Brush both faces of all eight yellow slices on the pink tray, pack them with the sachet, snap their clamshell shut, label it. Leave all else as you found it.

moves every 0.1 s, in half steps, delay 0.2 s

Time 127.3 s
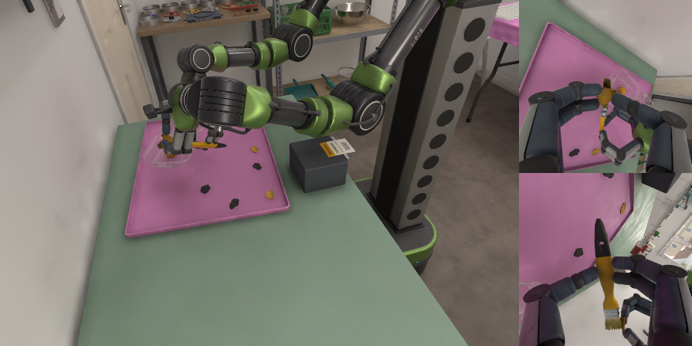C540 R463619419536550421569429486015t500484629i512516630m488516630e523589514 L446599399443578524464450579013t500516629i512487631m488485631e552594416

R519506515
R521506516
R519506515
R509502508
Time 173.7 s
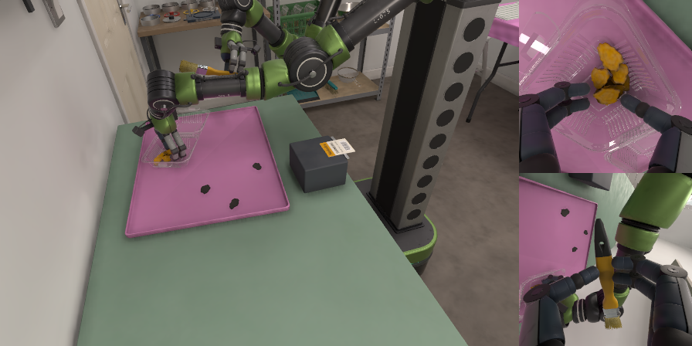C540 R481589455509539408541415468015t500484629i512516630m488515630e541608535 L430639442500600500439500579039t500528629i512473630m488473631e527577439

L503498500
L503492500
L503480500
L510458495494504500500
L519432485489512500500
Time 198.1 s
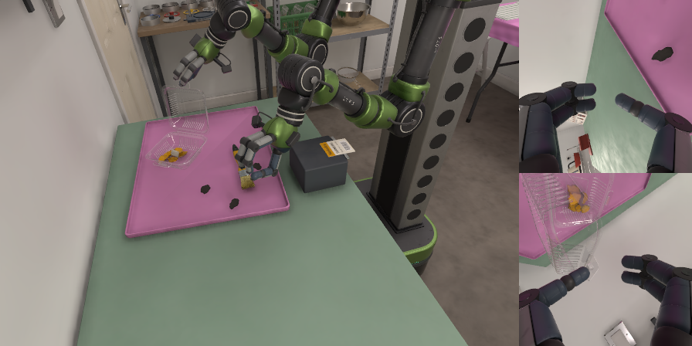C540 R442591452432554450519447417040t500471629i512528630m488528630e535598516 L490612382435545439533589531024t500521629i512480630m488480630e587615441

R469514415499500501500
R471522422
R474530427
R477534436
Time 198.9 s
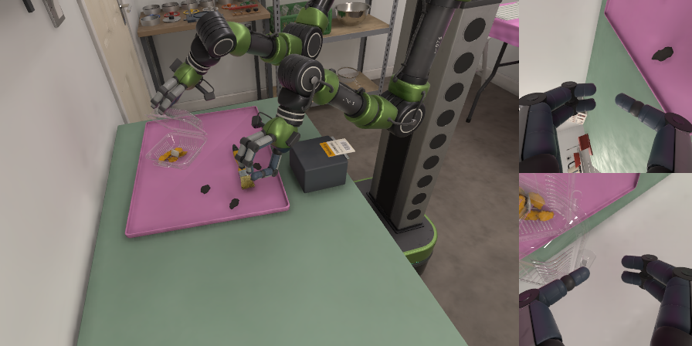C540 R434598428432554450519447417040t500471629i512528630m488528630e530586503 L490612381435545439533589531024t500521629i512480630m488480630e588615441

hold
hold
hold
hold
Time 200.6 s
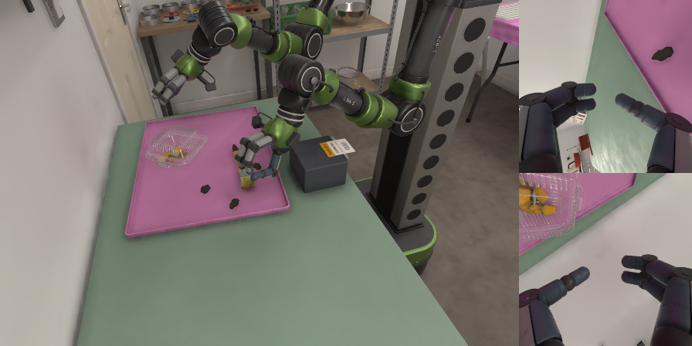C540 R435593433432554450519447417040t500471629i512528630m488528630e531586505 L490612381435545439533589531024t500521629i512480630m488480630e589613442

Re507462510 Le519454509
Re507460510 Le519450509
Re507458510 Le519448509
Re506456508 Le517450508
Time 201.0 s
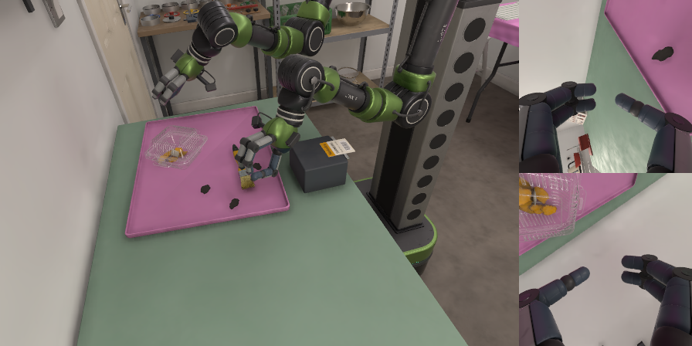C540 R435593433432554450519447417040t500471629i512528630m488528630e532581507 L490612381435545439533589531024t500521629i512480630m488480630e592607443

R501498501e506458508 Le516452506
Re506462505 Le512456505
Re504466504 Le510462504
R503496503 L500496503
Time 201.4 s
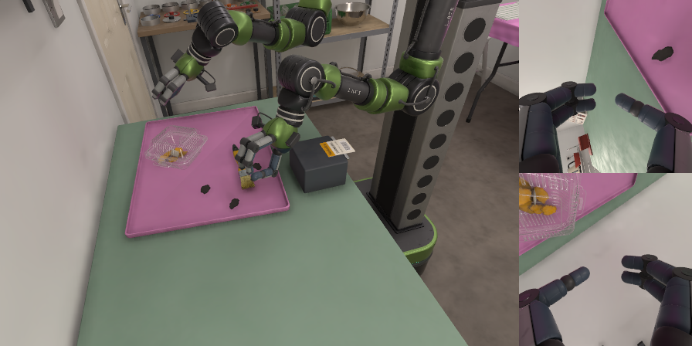C540 R435593433432554450519447417040t500471629i512528630m488528630e533574508 L490612381435545439533589531024t500521629i512480630m488480630e594599444

Re501482501 Le504480501
hold
hold
L503498503
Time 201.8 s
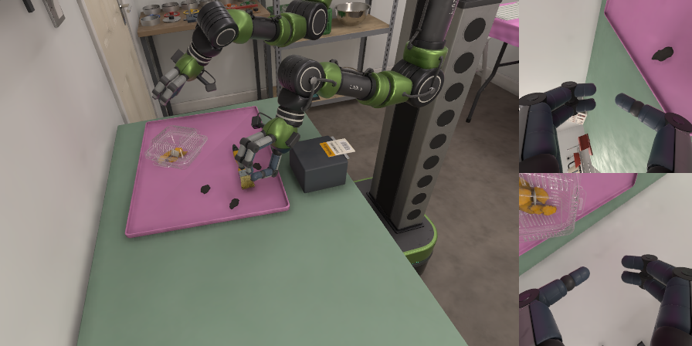C540 R435593433432554450519447417040t500471629i512528630m488528630e534571509 L489612381435545439533589531024t500521629i512480630m488480630e595595445

hold
hold
hold
R500506500484520488500t500496500i500503500m500504500 L524488533501506499500t500499500
R500514497469540474500 L547480565504510496500t500497499i500502500m500502500
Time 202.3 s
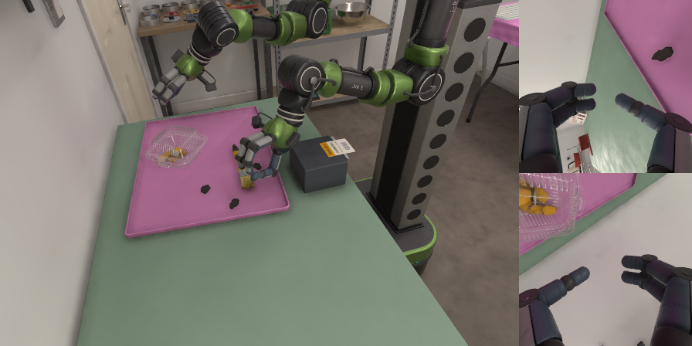C540 R435593433432554450519447417040t500471629i512528630m488528630e534571509 L490612381435545439533589531024t500521629i512480630m488480630e596595445

R501520496457556464500t500497500i500503500 L565474589505514494500t500499500i500500501m500501500
R503520494453562460500 L574472597507516493500t500497499i500502500m500502500
R503522494452564458500 L576472600507516493500t500500501i500501500m500500501
R503522494452566458500 L578474601507514493500i500501500
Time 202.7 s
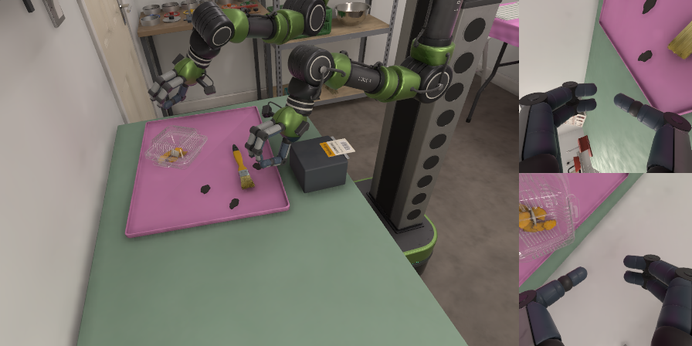C540 R435596432429556457490431428046t500468629i512531630m488531630e531567506 L498609393433549445538587531021t500519629i512481631m488482630e604595449

R501524493450566457500 L581482598507508493500
R503524494451566455500 L585488597505500494500m500500499
R501522493450564457500 L590498594505492494500m500500499
R500522494450564457500 L594506589504484496500
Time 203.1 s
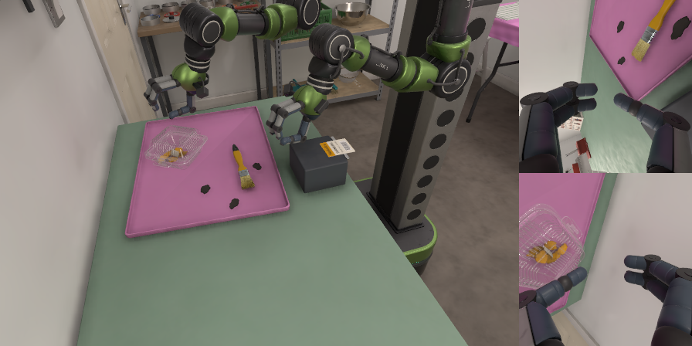C540 R435600430429562467451423459047t500468629i512531630m488532630e526562504 L510606408432553450543585532021t500519630i512482630m488482631e618594452

R501522496450564457500 L597516584504476496500
R500522494450564457500 L598522579503470497500
R500524494450564457500 L598528574501468499500
R500524494450564457500 L599532567500468500500
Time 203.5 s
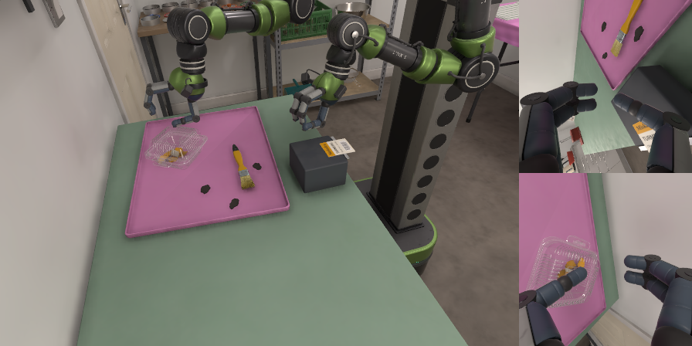C540 R435604429434571474427432502047t500468629i512531630m488532630e521558504 L525608422439556444541583538021t500519630i512482630m488482630e633590449

R500522494450564457500 L600538554496472504500
R500522494452566458500 L599542537491480510500
R501524496450566460500 L594546510482496516500
R501526496450564460500 L587548482476512524500
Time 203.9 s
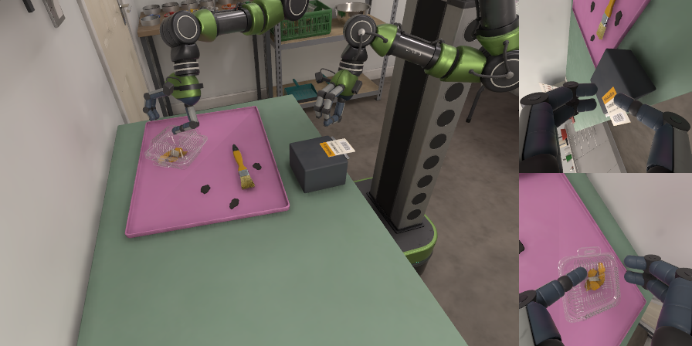C540 R434608428443579476422457545047t500468629i512531630m488532630e518556506 L540614431448554434533584543021t500519630i512482630m488482630e645585436

R500528497450562460500 L579548458469526528500
R498528496453558462500 L567546448467532530500
R500534497466542472500 L546532458474528522500
R501538501 L526518478
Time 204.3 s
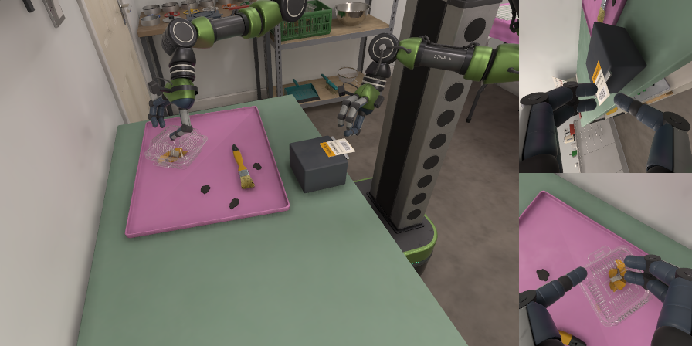C540 R435613427452584473437489577047t500468629i512531630m488532630e518559509 L553622426436536432524593526021t500519630i512482630m488482630e657571416

R500536503491510495500
R502530504
R503522503
R503518503
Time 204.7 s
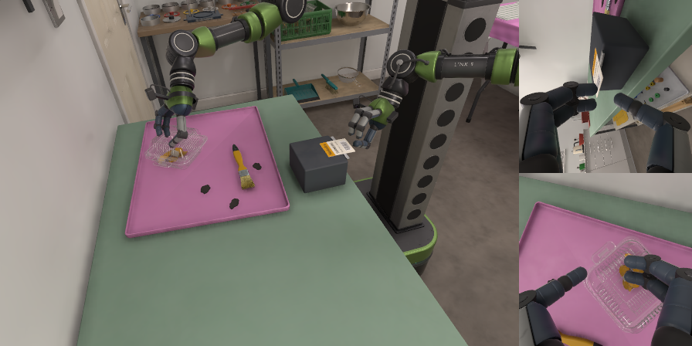C540 R434619427455585471446500584047t500468629i512531630m488532630e517559510 L555624423429528435520596519021t500519630i512482630m488482630e659566409

R504516501
R503516503
R501510501m500500501
Rm500500502
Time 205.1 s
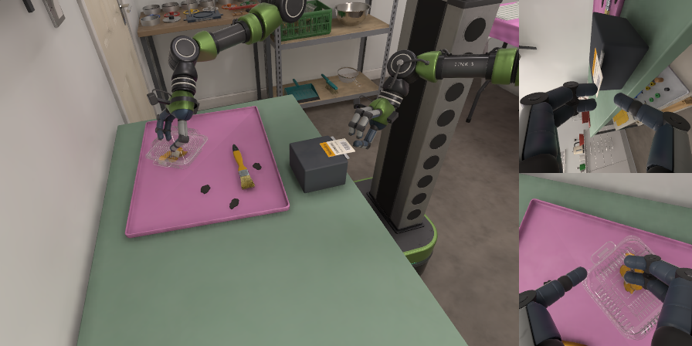C540 R434621427455585471446500584047t500468629i512531630m488531629e517559510 L556624423429528435520596519021t500519630i512482630m488482630e659566409

hold
Rm500501503
hold
Rm500501504
R504504504 L499498501
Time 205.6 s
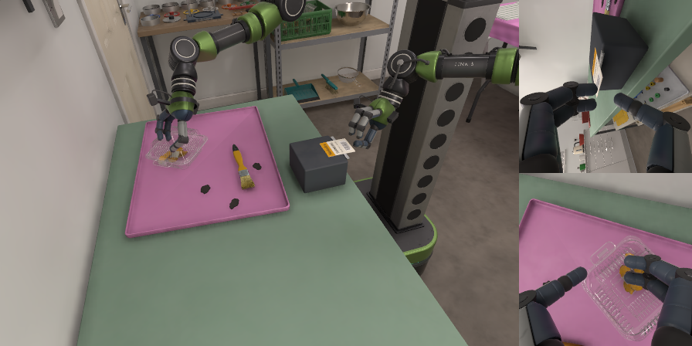C540 R434621427455585472446499584046t500468629i512531630m488531629e517558509 L556624424429528435520596519021t500519630i512482630m488482630e659566409

R506488508499498499500 L486498492499500501500
R509472519497494497500m500502504 L474496481497498503500
R518462549494482495500 L465496473
R526458578491470492500m500501501 L466496472
R535464600490460488500m500499498 L471496476
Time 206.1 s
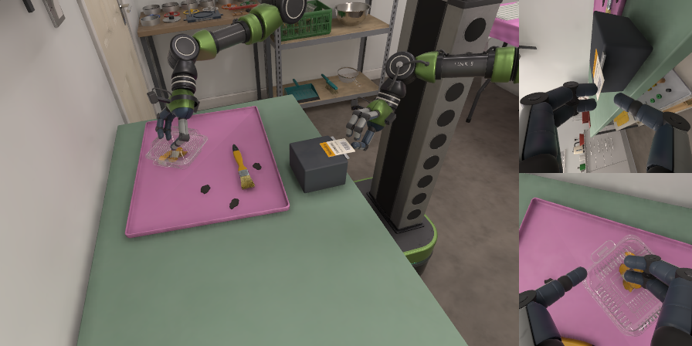C540 R435618428457585469443501582047t500468629i512531630m488533633e518562512 L552624421429527434519596518021t500519630i512482630m488482630e665568422

R540468610488456486500 L478496480
R540470613489454485500 L485498486
R538472606491456486500
R529478578493468490500
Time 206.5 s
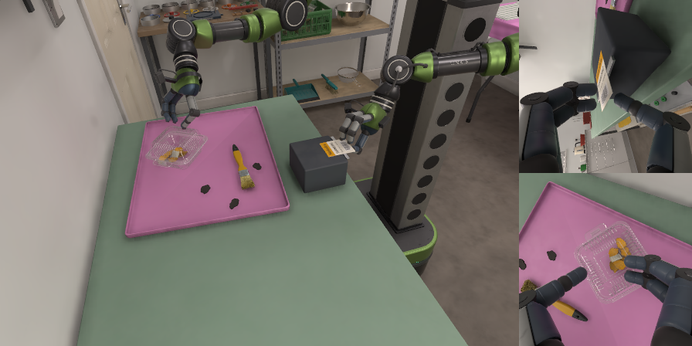C540 R441613444471585456427509568047t500468629i512531630m488532631e520569523 L548623417429526434519597518021t500519630i512482630m488482630e667570440

R518486546
hold
hold
hold
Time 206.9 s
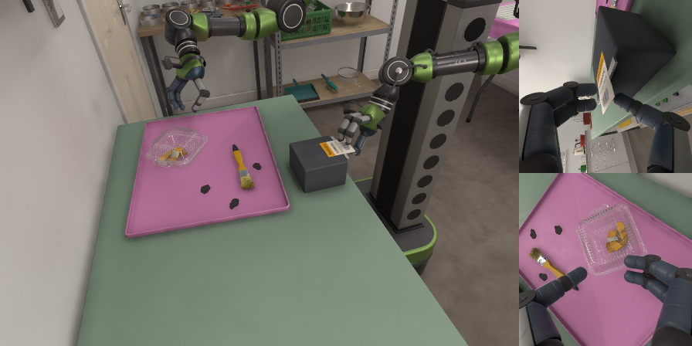C540 R445610454480584450419514557047t500468629i512531630m488532631e519571529 L548623417429526434519597518021t500519630i512482630m488482630e667570442

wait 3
R503500500
hold
hold
Lt500495500i500505500m500505500
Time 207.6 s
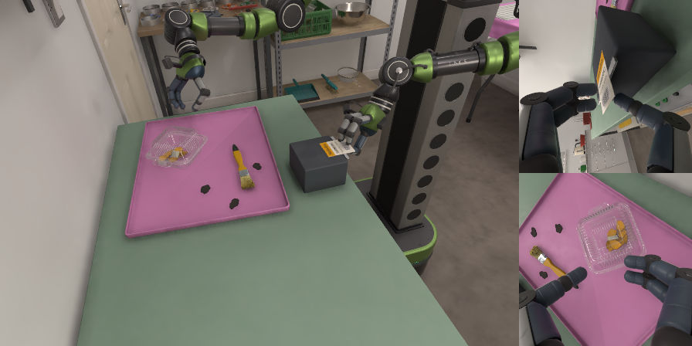C540 R445611454481585450419515557047t500468629i512531630m488532631e519571529 L548623417429526434519597518021t500519630i512482630m488482630e667570442

hold
Lt500495500i500505500
Lt500495500i500505500m500505500
Lt500495500i500505500m500505500
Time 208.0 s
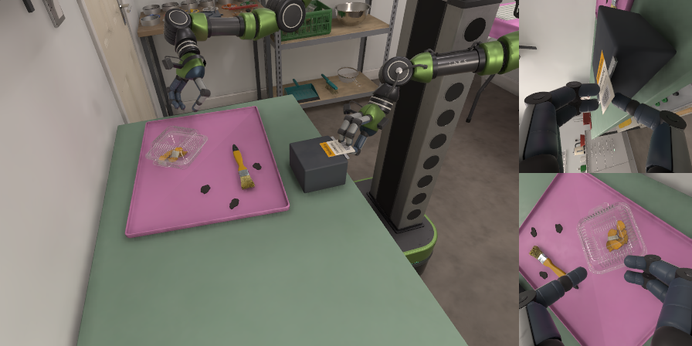C540 R445611454481585450419515557047t500468629i512531630m488532631e519571529 L548623417429526434519597518012t500515630i512486631m488486630e667570442

Lt500495500i500505500
Lt500495500i500505500m500505500
Lt500495500i500505500m500505500
Li500505500m500505500
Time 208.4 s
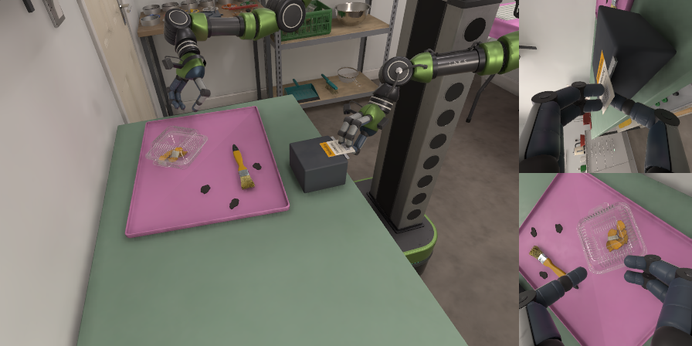C540 R445611454481585450419515557047t500468629i512531630m488532631e519571529 L548623417429526434519597518001t500509630i512491631m488491630e667570442

Lt500498498i500501499m500500499
L504500504t500496497i500503498m500502498
L509498508t500494495i500504497m500504497
L521492519t500494495i500505496m500505497
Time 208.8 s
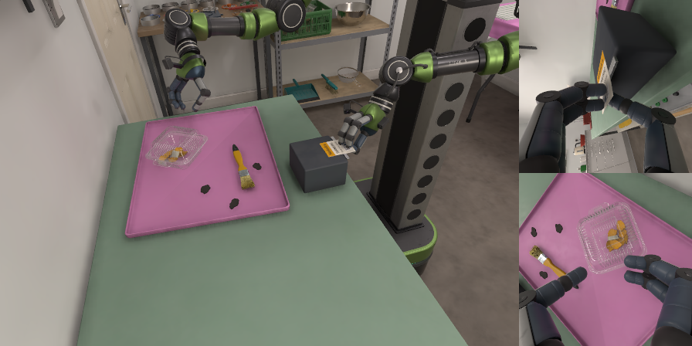C540 R445611454481585450419515557047t500468629i512531630m488532631e519571529 L548623417429526434519597518000t500507630i512492631m488492631e667570442

L535488532t500493495i500506496m500506497
L543470542i500505497
L532440543500500500500t500494497
L506424532501496499500
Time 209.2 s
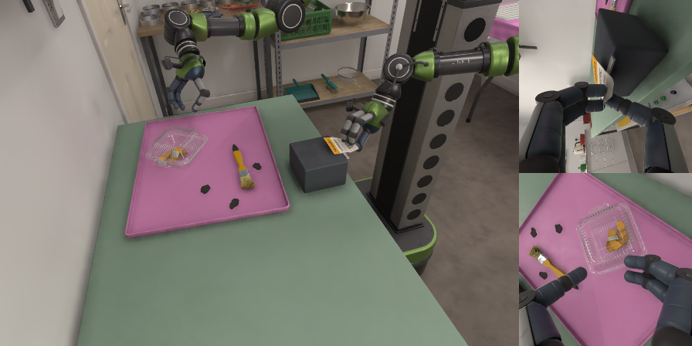C540 R445611454481585450419515557047t500468629i512531630m488532631e519571529 L552622421429526434519596518000t500506628i512493630m488493630e666568425

L467428521504492496500
L435442511507490493500
L405452503508492491500t500496497i500505498m500504498
L384456494508498491500t500497498i500504498m500503498
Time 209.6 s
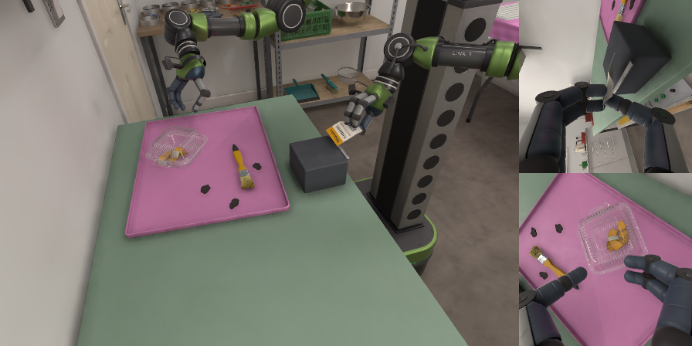C540 R445611453481585450419515557047t500468629i512531630m488532631e519571529 L549611424432529433521596520000t500506629i512493630m488493630e660571419

L368462482509508490500
L357466472508520488500m500503499
L356472465507534487500
L358476459504548487500
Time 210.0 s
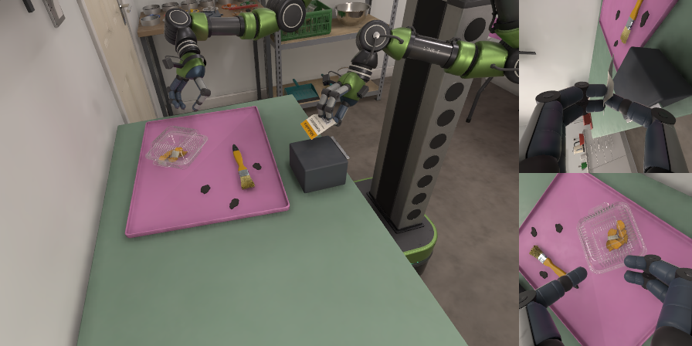C540 R445611454481585450419515557047t500468629i512531630m488532631e519571529 L530606423432537436527593525000t500506629i512493630m488493630e647585443

L359480455504556487500
L361482454502560489500
L359484452502562489500
L358484454502564489500
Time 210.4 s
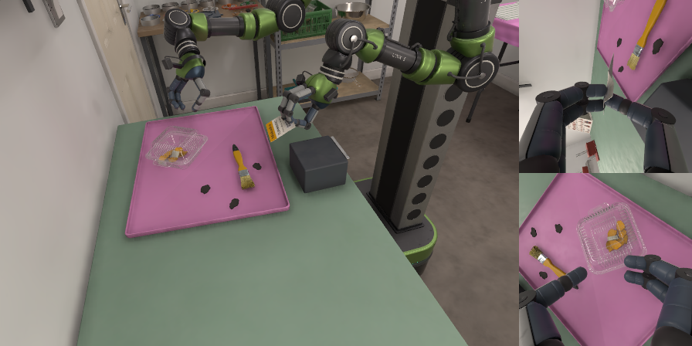C540 R445611454481585450419515557047t500468629i512531630m488532631e519571529 L506603416421544457540590518000t500506629i512493630m488493630e623593452

L356484452502564489500
L356484452504564487500
R501498501 L359484455502564489500t500495498i500505498m500504498
L364484459502564489500t500495497
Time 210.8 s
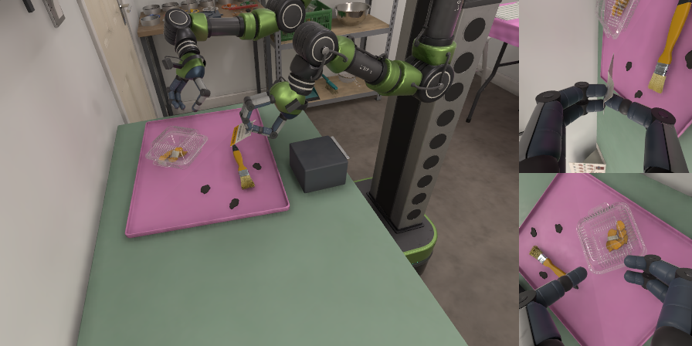C540 R445611454481585450419515557047t500468629i512531630m488532631e519571529 L483602409414549487549587504000t500506629i512493630m488493630e595595445

L373486473500564492500t500494497i500505497m500505497
L388490489496566496500
L401494510493566502500
L418500528490566505500
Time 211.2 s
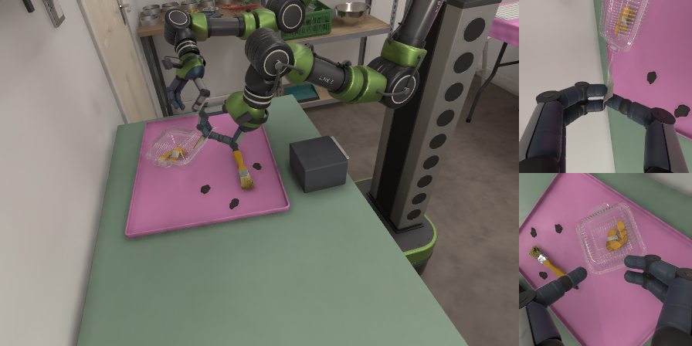C540 R444611454481585450419515557047t500468629i512531630m488532631e519571529 L462600404418554517552584486000t500506629i512494630m488493630e571588433

L431504543489564509500
L443506556486564512500
L452508564486562515500
L458510570487562518500
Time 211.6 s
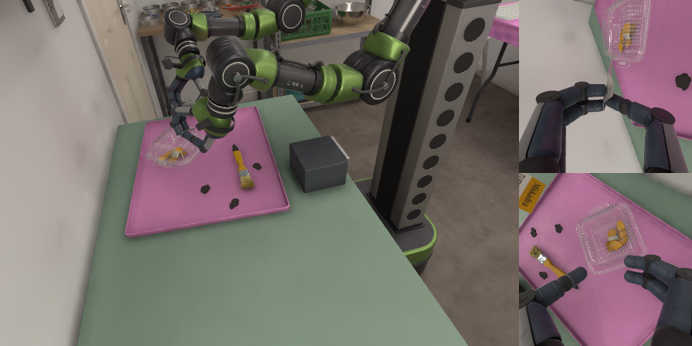C540 R445611454481585450419515557047t500468629i512531630m488532631e519571529 L450601410427553543540585464000t500506629i512494630m488493630e559581428

L461512572487562518500t500495497
L462512577485562519500t500497498i500504498m500503498
L462512577485562519500
L462512577485562519500
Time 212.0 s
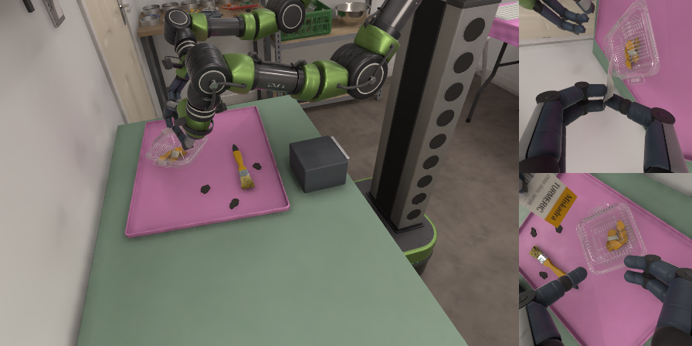C540 R445611454481585450419515557047t500468629i512531630m488532631e519571529 L443603422440550562516584448000t500506629i512494630m488493630e552577428

L462512577485562519500t500496498
L464510578485562519500m500504498
L470508565488552516500t500495497i500505497
L482504543492534509500m500505497
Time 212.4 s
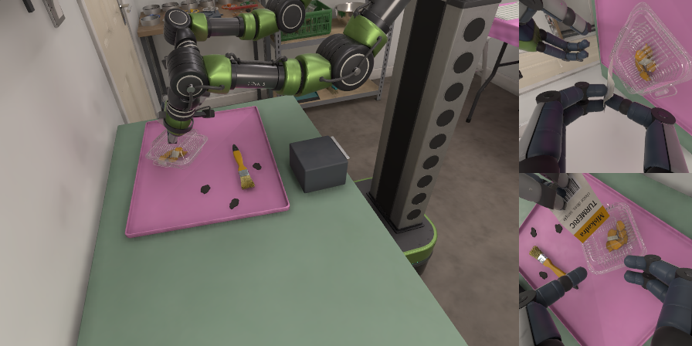C540 R444611454481585450419515557047t500468629i512531630m488532631e519571529 L437605434459551576488580441000t500506629i512494630m488493630e544571429

hold
Lt500497499i500504498m500503499
hold
Lm500503498
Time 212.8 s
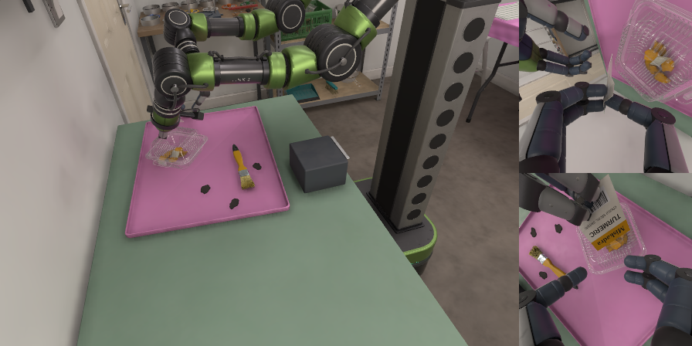C540 R444611454481585450419515557047t500468629i512531630m488532631e520572529 L434606439469552580477577441000t500506629i512494630m488494630e539568430

Lt500496498
L501510501500502500500
L503530500500504500500
L506544497
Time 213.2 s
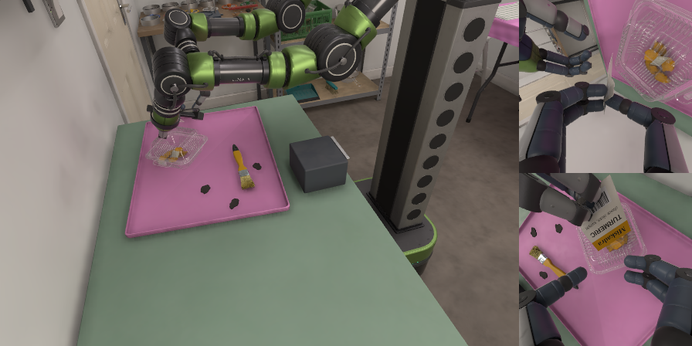C540 R445611454481585450419515557047t500468629i512531630m488532631e520571529 L434606439469552580477577441000t500506629i512494631m488493630e539567430

R503498500501498499500 L505550494500504497500
R501502487500498497500 L504546490
R494512465 L500542489
R491520445 L500532489
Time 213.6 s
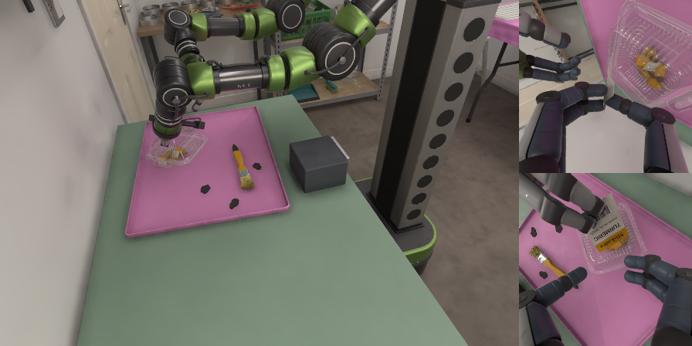C540 R445611453482585450419515556047t500468629i512531630m488532631e519571528 L435613438472552580476577441000t500506629i512494631m488493630e538566429

R486524435 L501520493
R487528437
R490528442
R494526456
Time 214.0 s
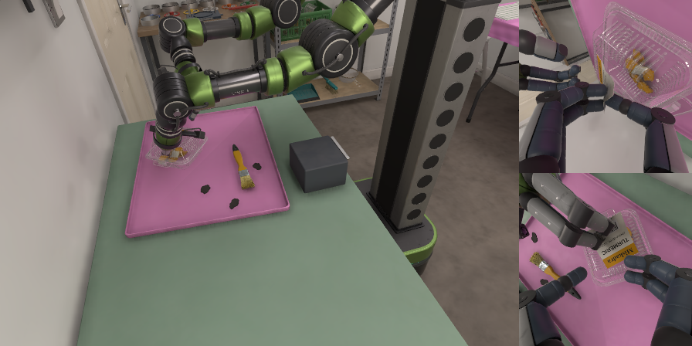C540 R442615444483585450419516556047t500468629i512531630m488532631e514564523 L434618437472552580476577441000t500506629i512493631m488493630e537565428

R497524470 Li500505497m500504498
R498522485 L503500503t500495497i500506496
R500522494 Lm500505497
R503518500
